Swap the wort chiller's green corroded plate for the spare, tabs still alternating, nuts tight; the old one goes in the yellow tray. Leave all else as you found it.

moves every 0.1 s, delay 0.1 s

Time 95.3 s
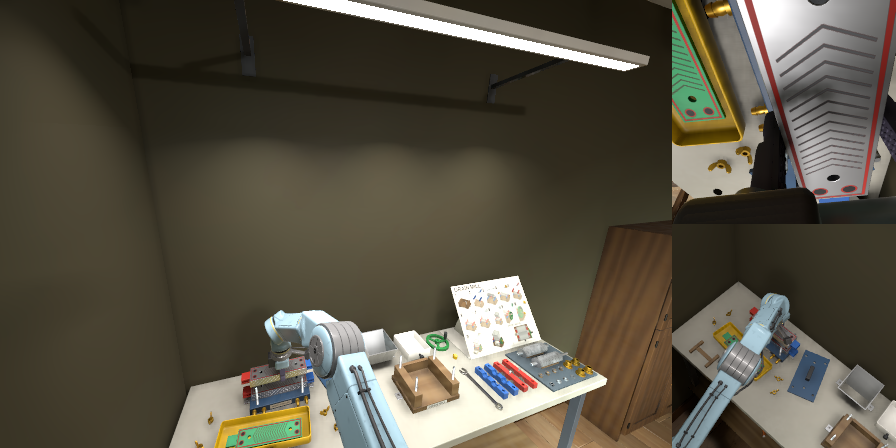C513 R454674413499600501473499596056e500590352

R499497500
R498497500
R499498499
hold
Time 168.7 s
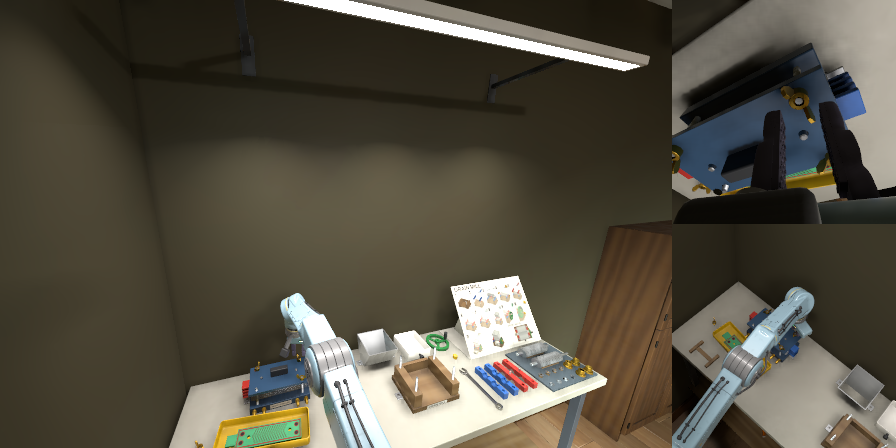C513 R462668434497600507600503500024e496606357

R500506500
R500512500499499500500
R500514500499498499500
R501513500499499499488
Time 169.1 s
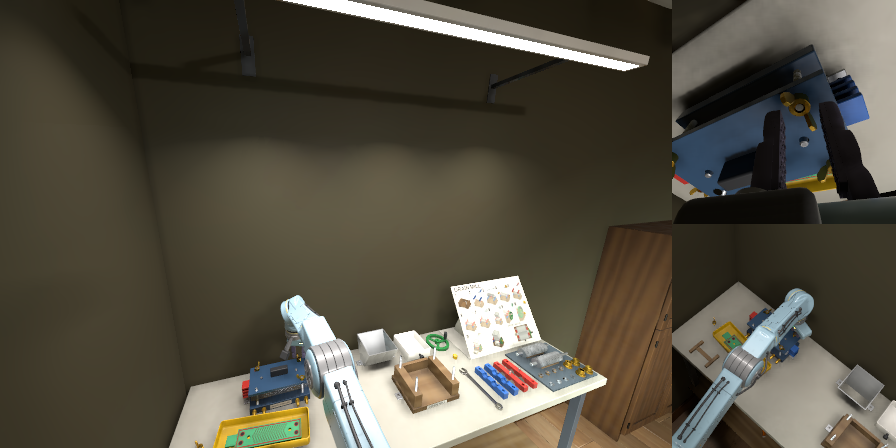C513 R462671434497600506600503501024e496607357

R502507500499506500500
R503503501499515501500
R502500502500528502500
R501500502500537502500
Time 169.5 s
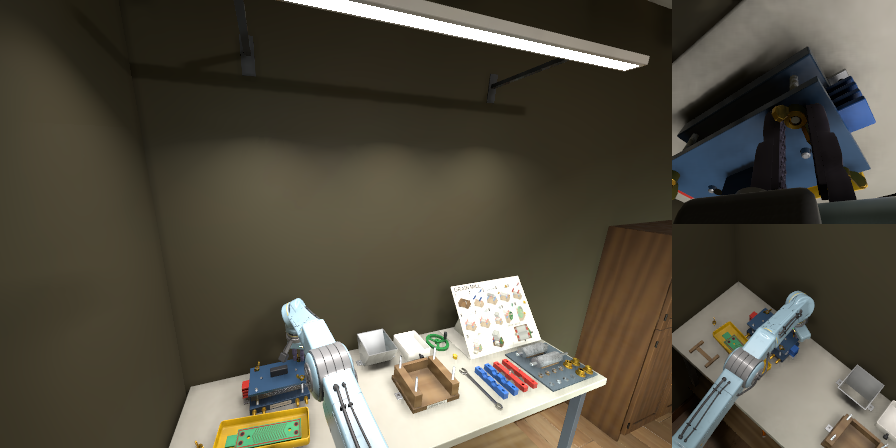C513 R462674435498600505599503486016e496610358

R501500502500528502500
hold
hold
hold
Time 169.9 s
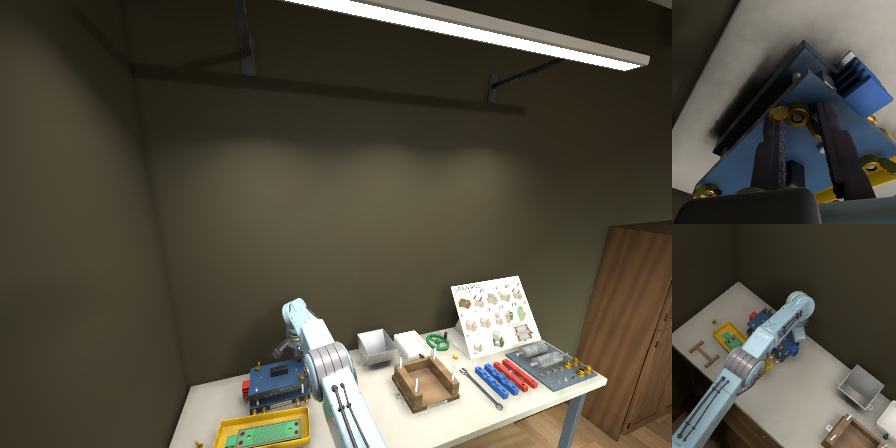C513 R462674435496600505592505461023e496610358

R501500500501490498507
R500499500501475497500
R499492500501479498500
R497484499501491500500
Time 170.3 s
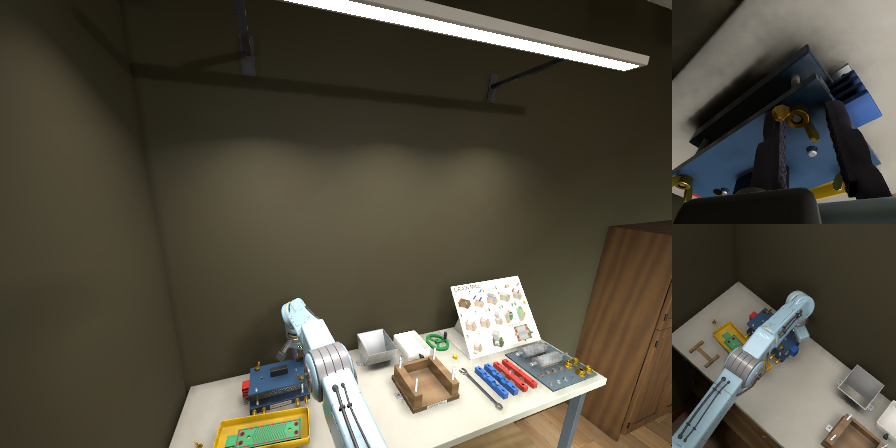C513 R462673435498600505599503485030e496610358

R493480495501495500500
R488483489500493499494
R478490478500486499500
R468495468500480499500
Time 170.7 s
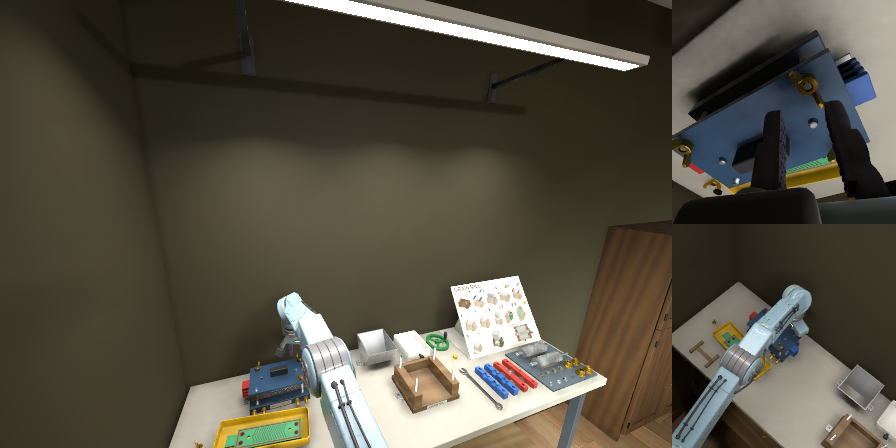C513 R458666431498600506600503497024e495605356

R462497461500476498500
R461499460499474498500
R462500460499474498500
R461502459499474498500
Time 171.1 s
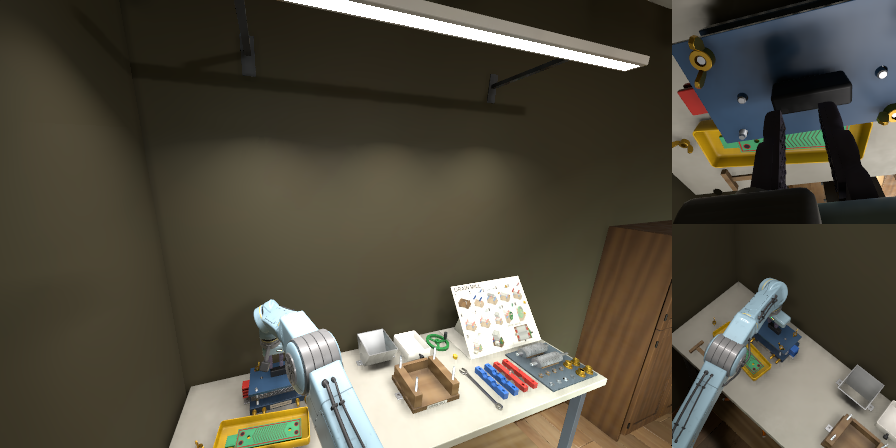C513 R442665415498600504595500533024e488594348

R461506460499474499500
R463511461499475499500
R464515463499476499500
R463517463499476499500
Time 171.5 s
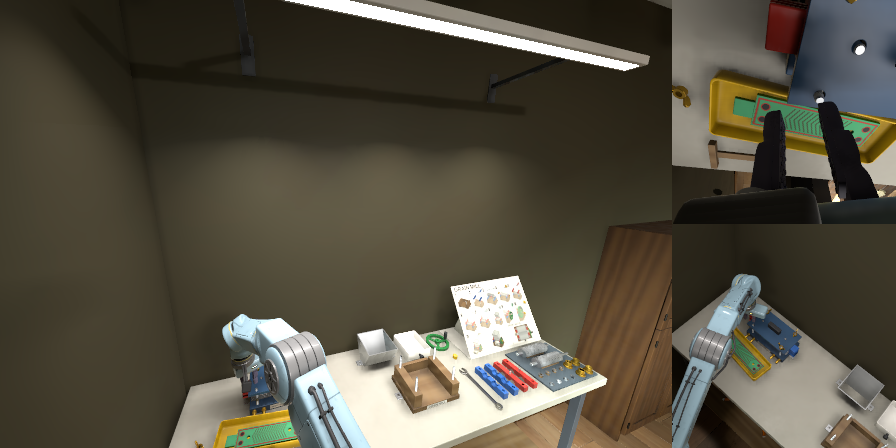C513 R426669398499600503575499566024e480590341

R465522465499477499500
R465526464499477499500
R466526465499478500500
R468525467499479500500
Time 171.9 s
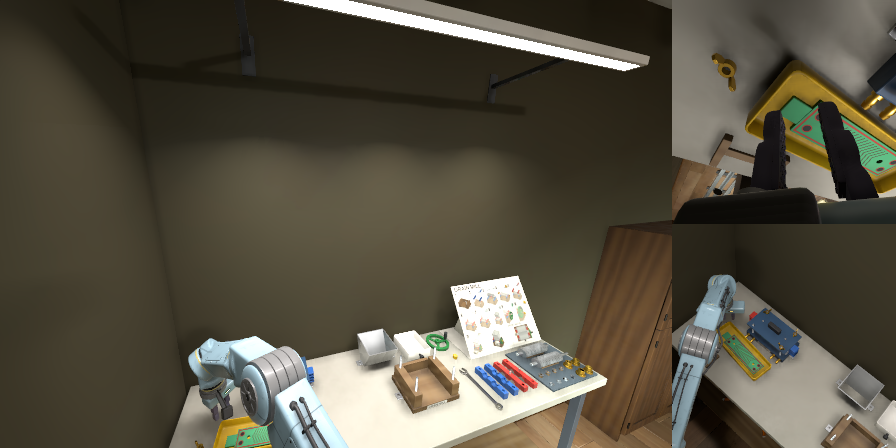C513 R410678383500600501548499588024e471595336

R475524475499483500500
R484519484500490500500
R493510493500496500500
R498503498
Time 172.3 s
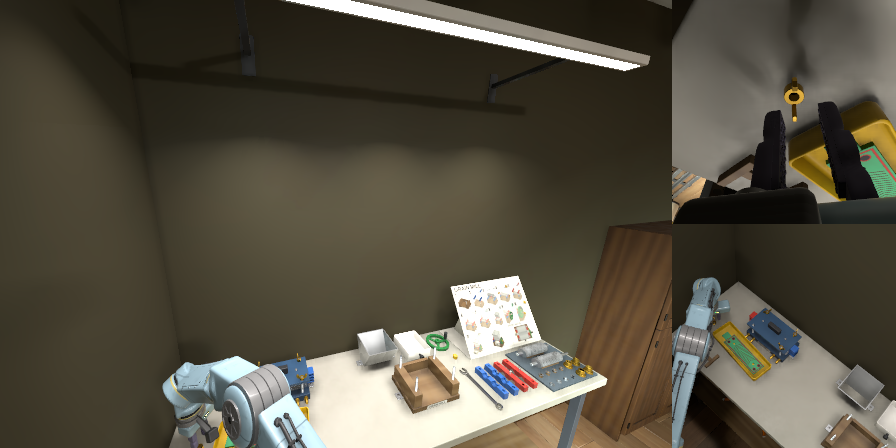C513 R401688373500600500528500596024e464602333

hold
hold
R500506500500499500500
R501511501
